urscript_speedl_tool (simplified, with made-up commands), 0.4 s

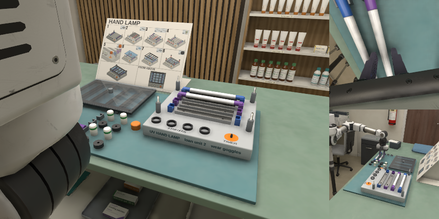R -333 362 600, 0 100 0, 37 0 93, 30. Base. Camera 394, 0 48 88, 100 -1 0

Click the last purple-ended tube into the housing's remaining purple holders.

speedl(in_tool([0.000, 0.000, 0.001, 0.00, 0.00, 0.00]), a=5)
rq_move(255)
set_base([0.000, 0.000, 0.000])
